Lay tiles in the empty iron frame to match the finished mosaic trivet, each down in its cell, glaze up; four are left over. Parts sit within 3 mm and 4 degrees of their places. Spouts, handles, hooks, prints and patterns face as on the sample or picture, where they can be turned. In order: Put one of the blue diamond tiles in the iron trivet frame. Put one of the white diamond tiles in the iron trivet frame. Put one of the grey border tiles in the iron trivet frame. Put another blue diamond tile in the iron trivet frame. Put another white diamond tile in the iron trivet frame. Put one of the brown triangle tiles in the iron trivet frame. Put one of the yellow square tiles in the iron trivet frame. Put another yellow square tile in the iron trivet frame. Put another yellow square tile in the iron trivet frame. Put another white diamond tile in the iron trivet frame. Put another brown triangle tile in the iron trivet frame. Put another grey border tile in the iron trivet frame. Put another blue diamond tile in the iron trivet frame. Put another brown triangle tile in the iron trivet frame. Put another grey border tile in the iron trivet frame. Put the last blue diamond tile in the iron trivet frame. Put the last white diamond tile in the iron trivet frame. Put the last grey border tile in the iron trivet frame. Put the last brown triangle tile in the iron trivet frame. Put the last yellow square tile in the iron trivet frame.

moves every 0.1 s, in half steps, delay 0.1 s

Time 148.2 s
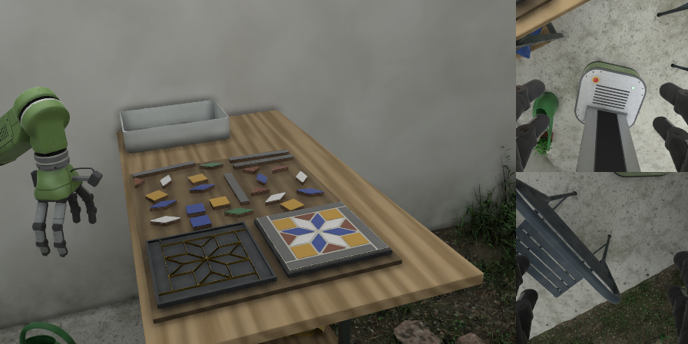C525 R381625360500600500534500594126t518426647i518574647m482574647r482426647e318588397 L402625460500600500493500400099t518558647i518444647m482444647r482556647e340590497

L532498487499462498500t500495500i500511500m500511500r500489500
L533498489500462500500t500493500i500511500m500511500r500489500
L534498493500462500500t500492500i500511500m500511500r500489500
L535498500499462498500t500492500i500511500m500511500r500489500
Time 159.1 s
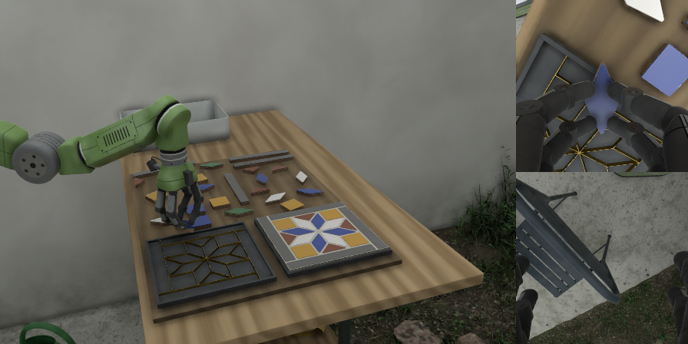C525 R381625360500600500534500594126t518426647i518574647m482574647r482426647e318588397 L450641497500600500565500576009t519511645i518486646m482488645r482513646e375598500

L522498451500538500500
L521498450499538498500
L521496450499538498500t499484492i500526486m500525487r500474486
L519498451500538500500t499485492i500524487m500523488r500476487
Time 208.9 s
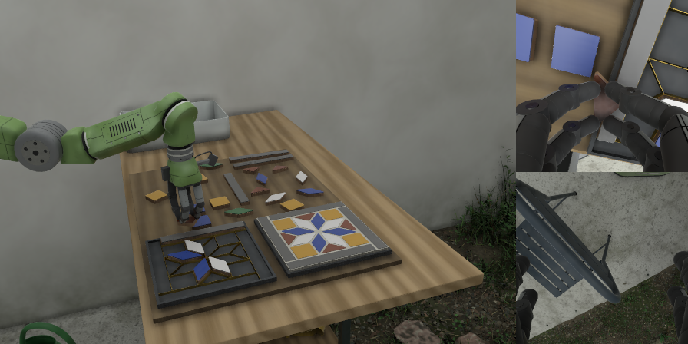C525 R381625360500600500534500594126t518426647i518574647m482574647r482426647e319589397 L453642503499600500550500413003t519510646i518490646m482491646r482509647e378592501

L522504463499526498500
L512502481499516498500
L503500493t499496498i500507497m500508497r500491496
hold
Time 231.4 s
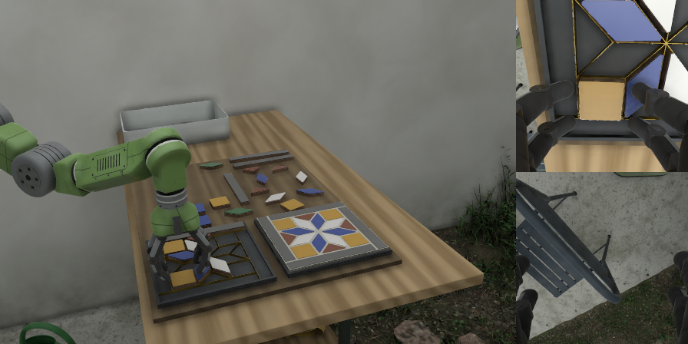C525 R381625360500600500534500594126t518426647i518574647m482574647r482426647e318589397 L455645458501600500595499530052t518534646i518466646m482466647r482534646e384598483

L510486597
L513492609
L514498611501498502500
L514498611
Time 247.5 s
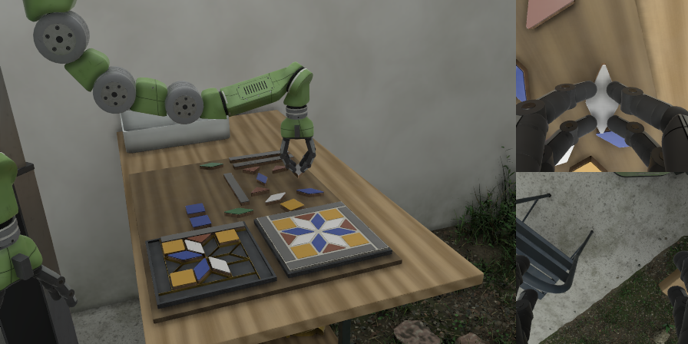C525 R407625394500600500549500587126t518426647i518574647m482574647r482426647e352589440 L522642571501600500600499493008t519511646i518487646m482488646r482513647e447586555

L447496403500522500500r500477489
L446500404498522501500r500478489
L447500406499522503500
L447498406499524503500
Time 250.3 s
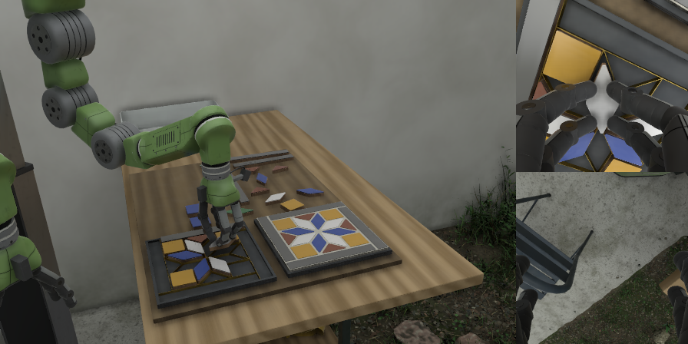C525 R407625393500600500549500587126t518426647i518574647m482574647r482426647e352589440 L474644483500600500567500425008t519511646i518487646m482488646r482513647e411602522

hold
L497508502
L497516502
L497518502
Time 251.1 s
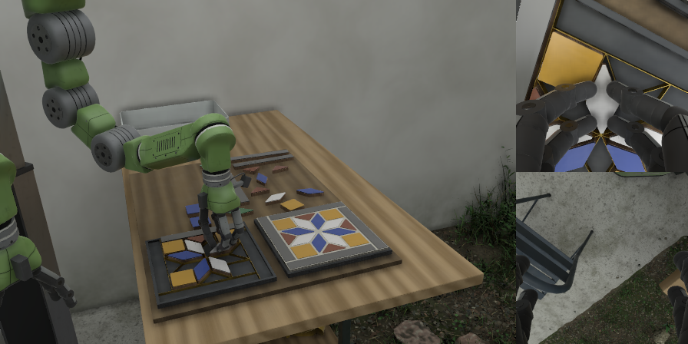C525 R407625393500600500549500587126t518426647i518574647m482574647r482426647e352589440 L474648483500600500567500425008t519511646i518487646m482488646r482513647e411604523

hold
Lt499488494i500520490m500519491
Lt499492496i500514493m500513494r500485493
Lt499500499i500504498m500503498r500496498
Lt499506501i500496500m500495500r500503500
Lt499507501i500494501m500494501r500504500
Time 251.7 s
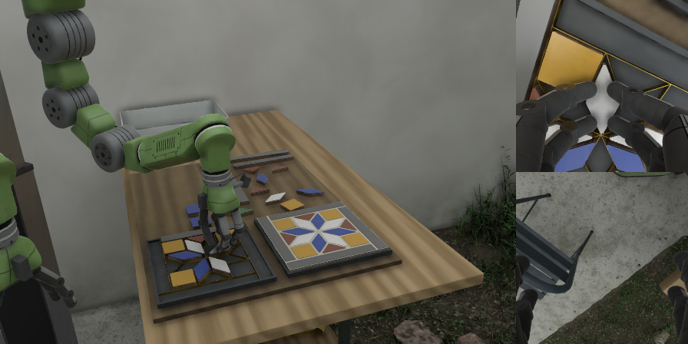C525 R407625393500600500549500587126t518426647i518574647m482574647r482426647e352589440 L474648483500600500567500425009t519512646i518487646m482488646r482514647e411604523

Li500494501m500494501r500505500
Lt500502500r500503500
Lm500499500r500501500
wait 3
L498492501
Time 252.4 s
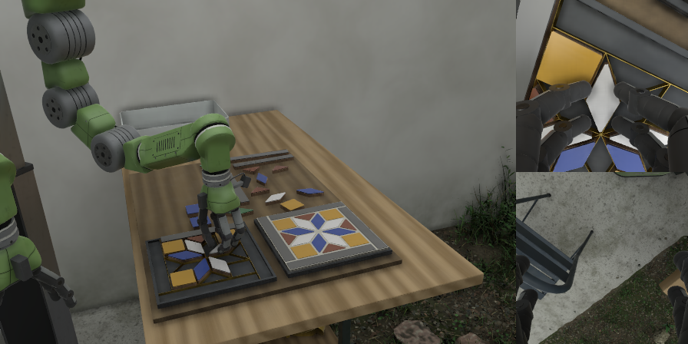C525 R407625393500600500549500587126t518426647i518574647m482574647r482426647e352589440 L474648483500600500567500425020t518518646i518482646m482482647r482518646e411604523

L500486504500502500500
L501480521500504500500
L502478541500506500500
L507480573500508500500i500501500
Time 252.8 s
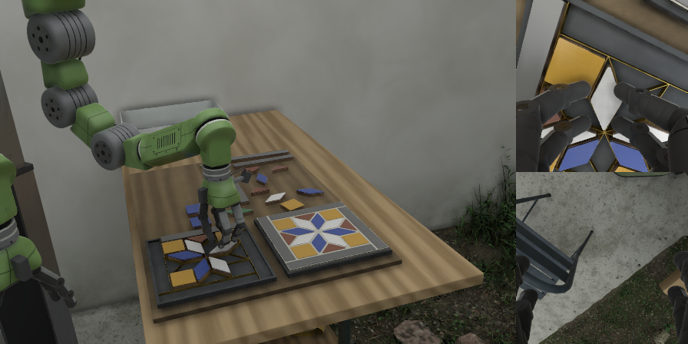C525 R407625393500600500549500587126t518426647i518574647m482574647r482426647e352589440 L475644487500600500565500424020t518518646i518482647m482482647r482518646e410602525

L512486599500510500500
L513492612500512500500
L513498612500512500500
L513500612503510501500
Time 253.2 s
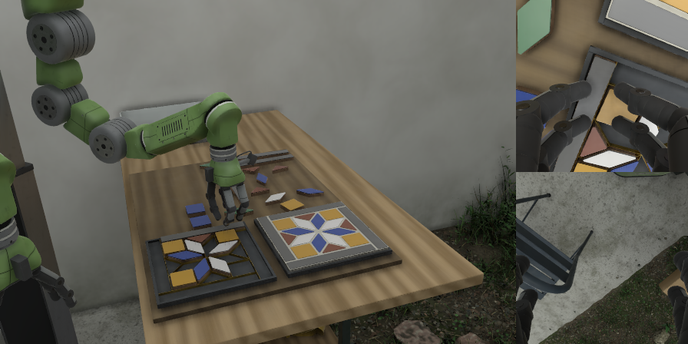C525 R407625394500600500549500587126t518426647i518574647m482574647r482426647e352589440 L477642506500600499559499419019t518518646i518483647m482482647r482518646e407601531

L513500612503510501500
L513498612502512499500
L513498612502512499500
L513498612502512499500
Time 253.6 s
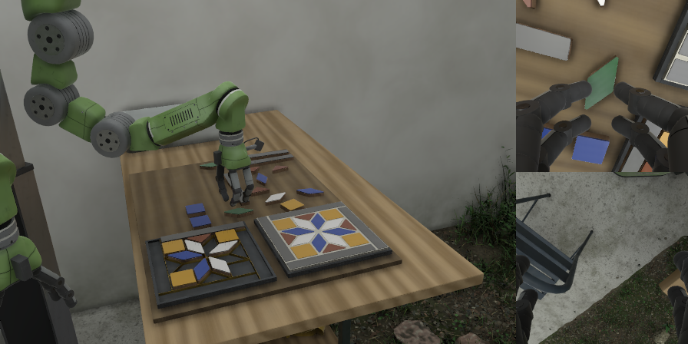C525 R407625393500600500549500587126t518426647i518574647m482574647r482426647e352589440 L480642530500600499552499415019t518518646i518483647m482482647r482518646e406600537

L513498612502512499500
L513500609503512501500
L513498609503510501500
L512498610502510499500
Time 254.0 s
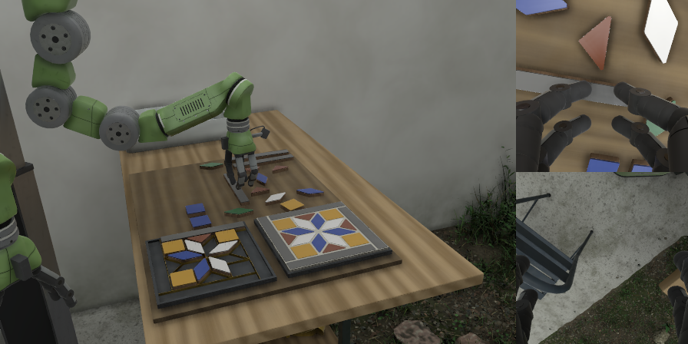C525 R407625394500600500549500587126t518426647i518574647m482574647r482426647e352589440 L484642557500600500544500410019t518518646i518483647m482482647r482518646e410597544

L513498612502512499500
L512502610502512499500
L512506608502512499500
L511510601502510499500
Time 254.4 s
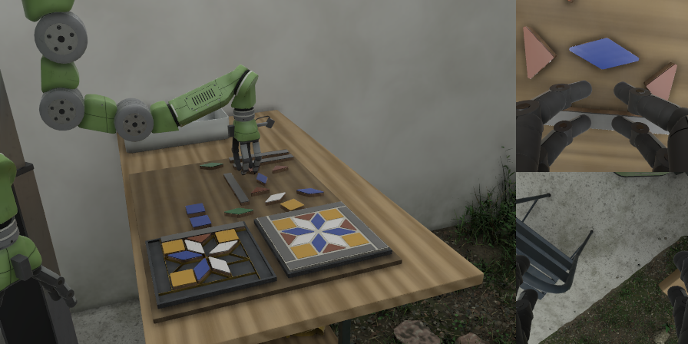C525 R407625394500600500549500587126t518426647i518574647m482574647r482426647e352589440 L486643578500600500537500407019t518518646i518483647m482482647r482518646e414595550

L511514590502510499500
L507512564502510499500
L504508540
L500504519502502499500
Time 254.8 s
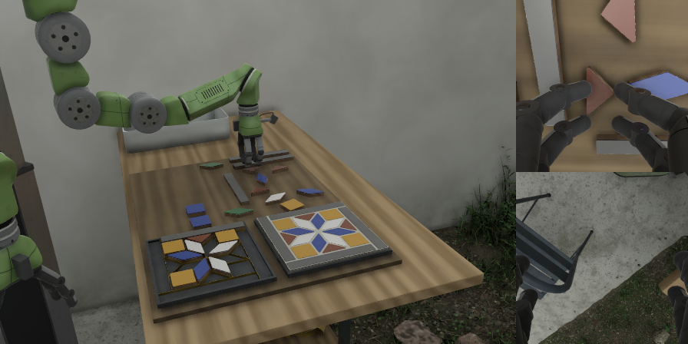C525 R407625394500600500549500587126t518426647i518574647m482574647r482426647e352589440 L488646595499600500530500405019t518518646i518483647m482482647r482518646e420593559

hold
hold
hold
hold
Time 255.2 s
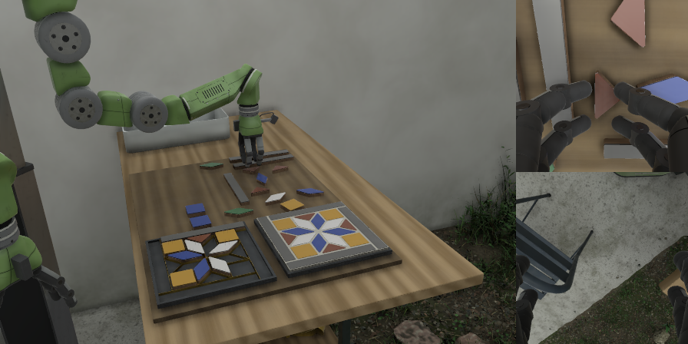C525 R407625394500600500549500587126t518426647i518574647m482574647r482426647e352589440 L488646596500600500530500404019t518518646i518483647m482482647r482518646e421593560

hold
L499498498
L498496497
hold
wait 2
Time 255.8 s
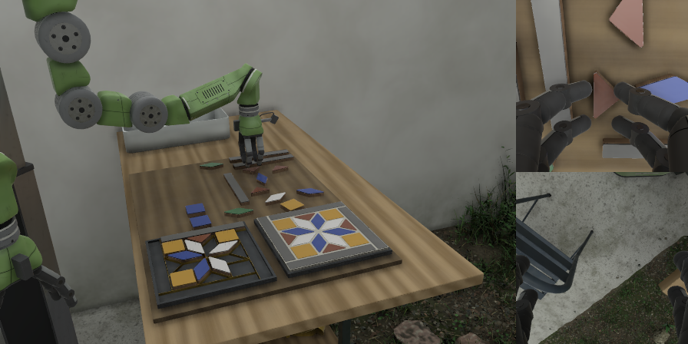C525 R407625394500600500549500587126t518426647i518574647m482574647r482426647e352589440 L488646596500600500530500404019t518518646i518483647m482482647r482518646e421593560

L494510501
L492522502
L494524501
L496516498
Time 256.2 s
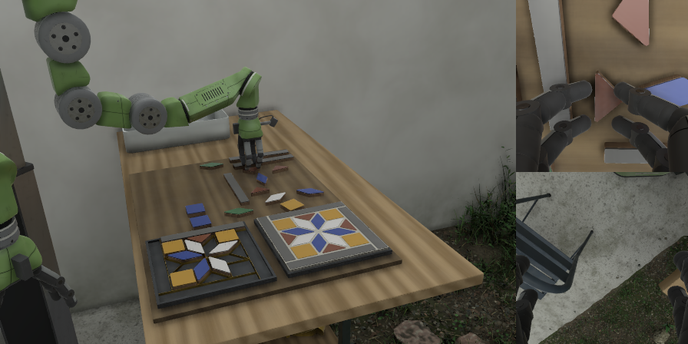C525 R407625394500600500549500587126t518426647i518574647m482574647r482426647e352589440 L488649596500600500530500404019t518518646i518483647m482482647r482518646e421594560

L497508499
hold
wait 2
Lt500496500i500505500m500505500r500495500
hold
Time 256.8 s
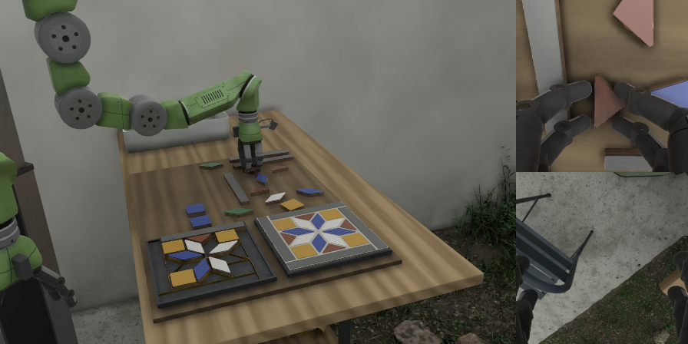C525 R407625394500600500549500587126t518426647i518574647m482574647r482426647e352589440 L488651596500600500530500404019t518518646i518483647m482482647r482518646e420595560

Lt500496500i500505500m500505500r500495500
Li500502500m500505500r500495500
Lt500501500i500500499m500501500r500495500
Lt500499499i500502499m500502499r500499499
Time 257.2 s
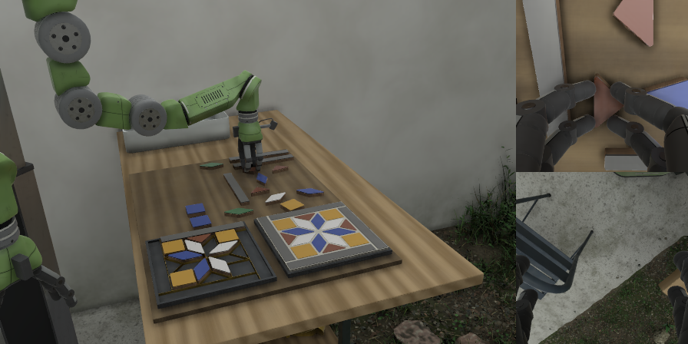C525 R407625394500600500549500587126t518426647i518574647m482574647r482426647e352589440 L488651596500600500530500404012t518515647i518486647m482486647r482513647e420595560

Lt500495498i500508497m500507497r500495497
Lt500493498i500510497m500510496r500492496
hold
hold
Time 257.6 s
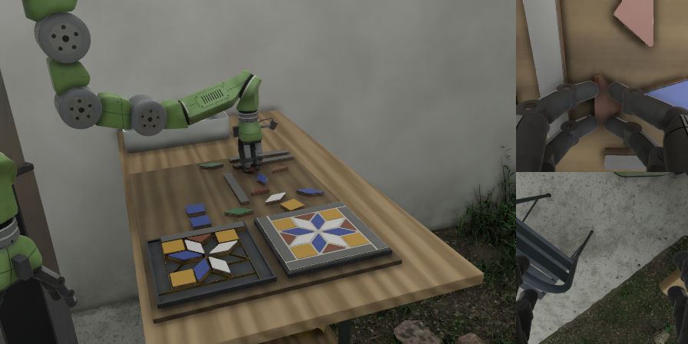C525 R407625394500600500549500587126t518426647i518574647m482574647r482426647e352589440 L488651596500600500530500404004t518511645i518491645m482491645r482511646e420595560

Li500506498m500506498r500492497
Lt500496498i500507497m500507497r500491496
Lt500495498i500509497m500508497r500490496
L499500498t500494498i500510496m500510496r500488495
L499488498
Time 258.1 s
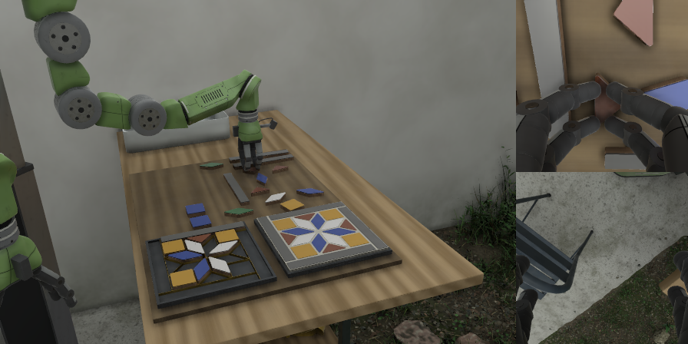C525 R407625394500600500549500587126t518426647i518574647m482574647r482426647e352589440 L488651596500600500530500404004t518511645i518491645m482491645r482511646e420595560

L499468498
L496456490500496500500t500494497
L495460473500488500500
L493470443500478500500
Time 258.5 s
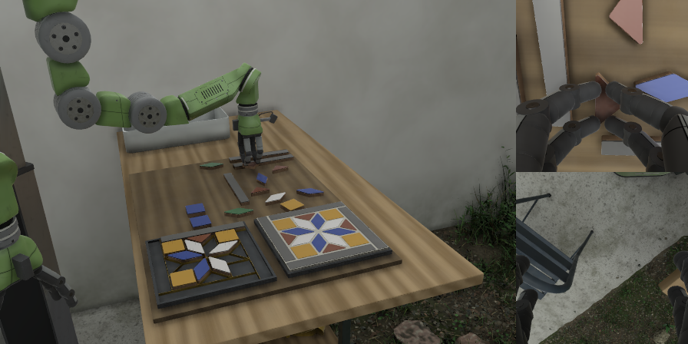C525 R407625394500600500549500587126t518426647i518574647m482574647r482426647e352589440 L488645595500600500532500405003t519510645i518491646m482491645r482511646e420593559

L491478414500470500500
L489488394500466500500
L488494390498464501500
L486498389498464501500
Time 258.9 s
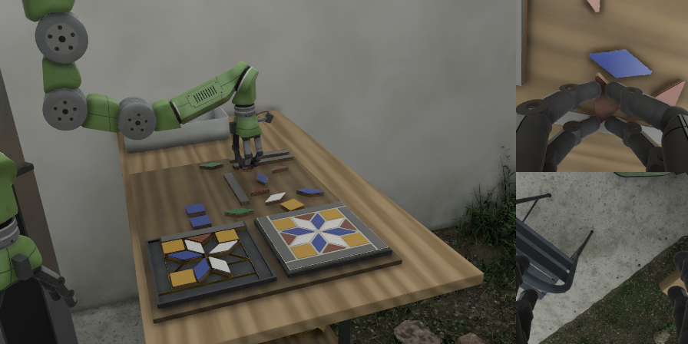C525 R407625394500600500549500587126t518426647i518574647m482574647r482426647e352589440 L486641576500600501552501415003t519510645i518491646m482491645r482511646e416594552

L482500391498464501500
L479500390498464501500
L478500392497464499500
L474500394499464498500
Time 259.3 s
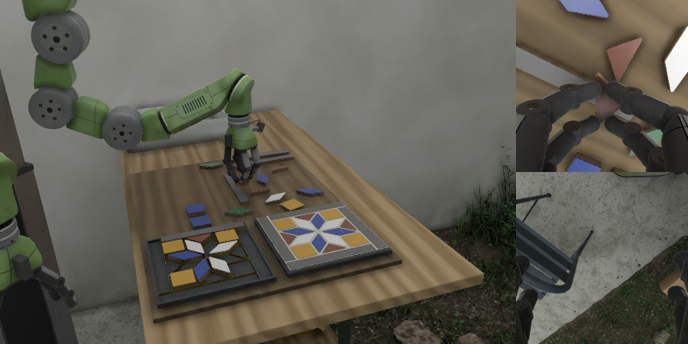C525 R407625394500600500549500587126t518426647i518574647m482574647r482426647e352589440 L482641550500600501575500434003t519510645i518491646m482491645r482511646e408599542

L472500393498466501500
L470500394498466501500e479506478
L468498395498464501500e478500480
L464498395498464501500e481500481
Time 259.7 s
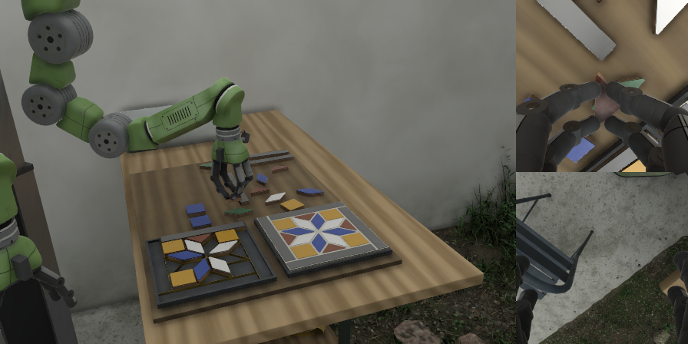C525 R407625393500600500549500587126t518426647i518574647m482574647r482426647e352589440 L477641530500600501588500452003t519510645i518491646m482491645r482511646e404601538

L460500398498464501500e484500482
L459500399498464501500e487502482
L454500399497464499500e487498482
L451500401497464499500e489500483
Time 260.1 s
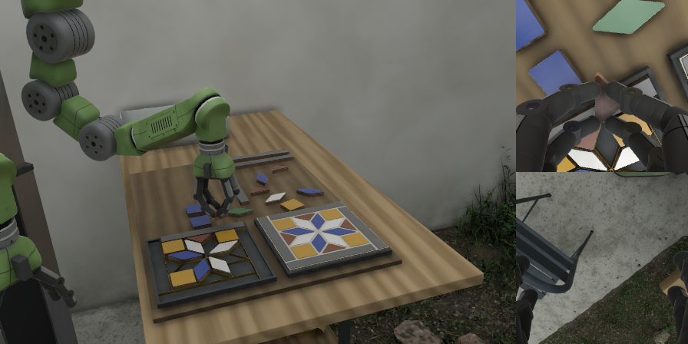C525 R407625393500600500549500587126t518426647i518574647m482574647r482426647e352589440 L469641508500600501597500477003t519510645i518491646m482491645r482511646e400601534

L449498402498464501500e493498481
L447500406498464501500e498504478
L444502405498464501500e498504478
L445506411497464499500e498502478
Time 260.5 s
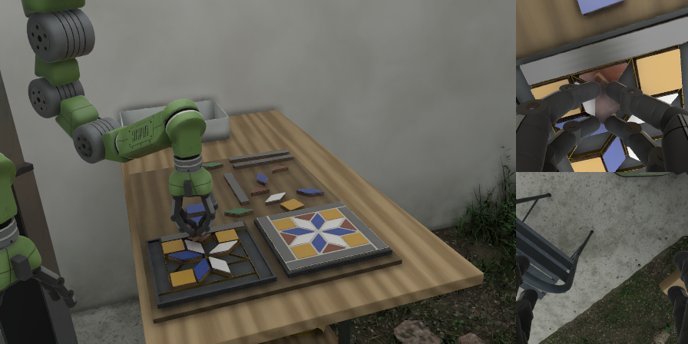C525 R407625393500600500549500587126t518426647i518574647m482574647r482426647e352589440 L458641487500600501600500504003t519510645i518491645m482491645r482511646e398601530

L448508419497464499500
L454510437498468501500
L469506458498476501500
L484502477498486501500
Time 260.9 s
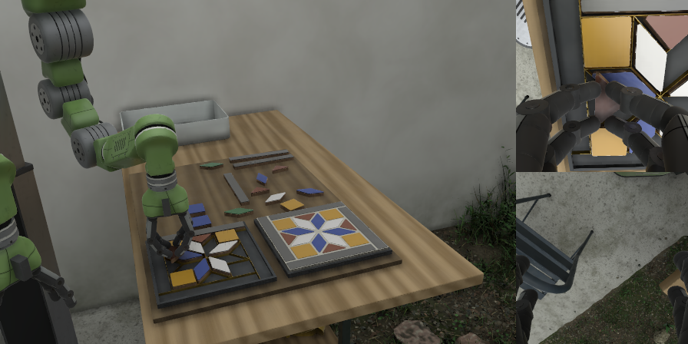C525 R407625393500600500549500587126t518426647i518574647m482574647r482426647e352589440 L447643471501600501596499528003t519510645i518491646m482491645r482511646e397602525

L493500493498494501500
hold
hold
hold
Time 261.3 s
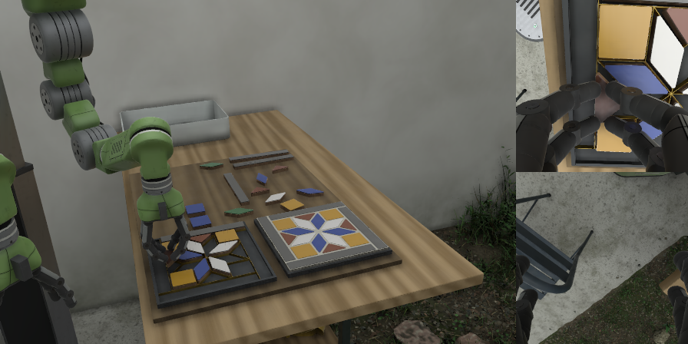C525 R407625393500600500549500587126t518426647i518574647m482574647r482426647e352589440 L446643469500600501595500532003t519510645i518491646m482491645r482511646e397603524

hold
L499500503
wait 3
L501504502500504500500
L504510500500506500500
L504514500500506500500
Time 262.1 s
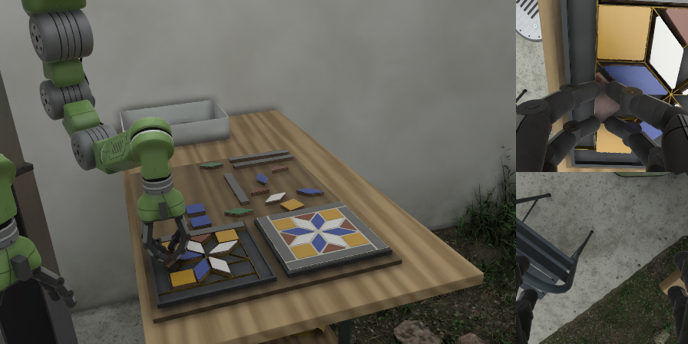C525 R407625393500600500549500587126t518426647i518574647m482574647r482426647e352589440 L446644469500600500595500531003t519510645i518491646m482491645r482511646e398603524

L500514500
L498512501499502498500
L498508501
L498504501
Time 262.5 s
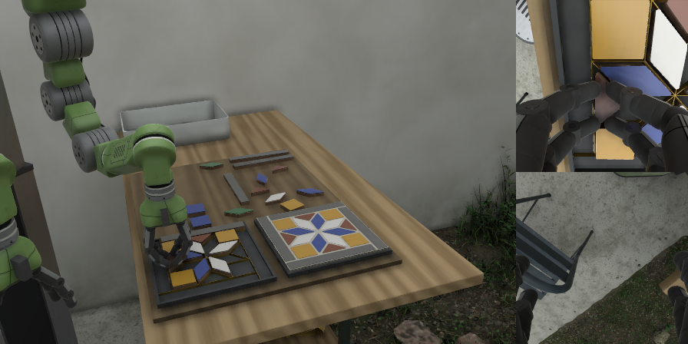C525 R407625393500600500549500587126t518426647i518574647m482574647r482426647e352589440 L447647469500600500596500528003t519510645i518491646m482491645r482511646e397605524

hold
hold
Lt499495498
Lt499499499i500505497m500505497r500494497
Lt499507501i500495500m500495500r500504500
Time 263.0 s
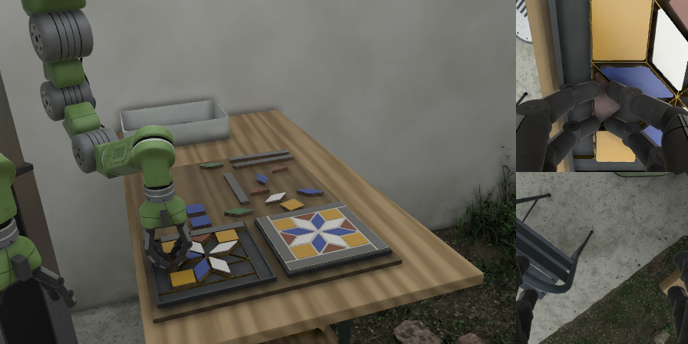C525 R407625393500600500549500587126t518426647i518574647m482574647r482426647e352589440 L447648469500600500596500528003t519510645i518491646m482491645r482510646e397605524

Lt499512502i500488501m500488501r500511501
Lt500511502i500487502m500487502r500512501
Li500491501
hold
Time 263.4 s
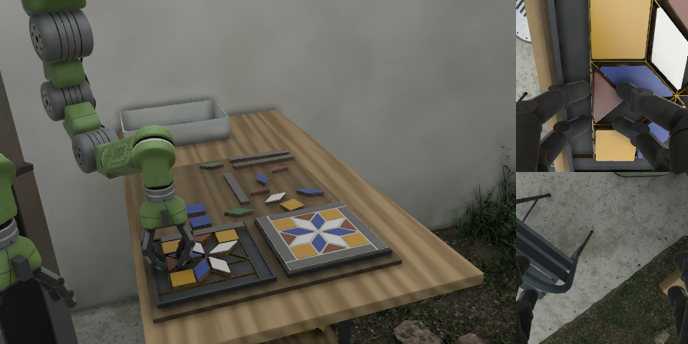C525 R407625393500600500549500587126t518426647i518574647m482574647r482426647e352589440 L447648468500600500596499528025t518521647i518480647m482480646r482520646e398605524

Lr500501500
Lt500501500
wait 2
L499492503
L500484504
L509480515
